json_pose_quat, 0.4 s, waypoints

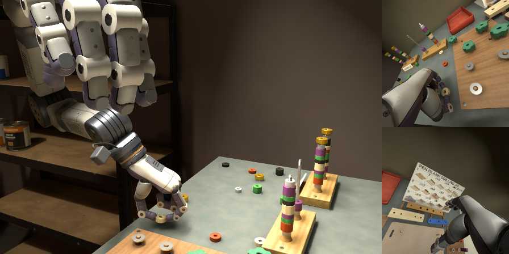R 633 53 356, 0 0 -100, 100 0 0, 96, tips 15 -12 123, 21 106 124, 4 106 125, -13 107 122, -28 104 102. L 349 342 15, 0 0 -100, -77 -63 0, 8, tips 18 -30 106, 18 -63 108, 7 -43 65, -10 -41 58, -22 -41 52. Camera 870 -72 387, -70 67 -25, 69 72 0
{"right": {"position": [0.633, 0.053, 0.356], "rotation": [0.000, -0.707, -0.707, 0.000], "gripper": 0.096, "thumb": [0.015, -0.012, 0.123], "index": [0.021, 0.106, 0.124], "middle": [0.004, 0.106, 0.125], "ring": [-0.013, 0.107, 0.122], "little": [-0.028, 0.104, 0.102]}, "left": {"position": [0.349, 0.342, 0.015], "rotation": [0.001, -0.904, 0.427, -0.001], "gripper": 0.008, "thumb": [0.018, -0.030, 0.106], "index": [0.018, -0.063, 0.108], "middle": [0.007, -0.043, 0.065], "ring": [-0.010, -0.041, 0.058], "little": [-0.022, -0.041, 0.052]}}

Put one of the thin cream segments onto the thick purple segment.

{"left": {"position": [0.393, 0.401, 0.078], "rotation": [0.000, -0.921, 0.390, -0.001], "gripper": 0.000, "thumb": [0.018, -0.033, 0.105], "index": [0.018, -0.058, 0.106], "middle": [0.007, -0.044, 0.063], "ring": [-0.011, -0.043, 0.056], "little": [-0.022, -0.042, 0.051]}}
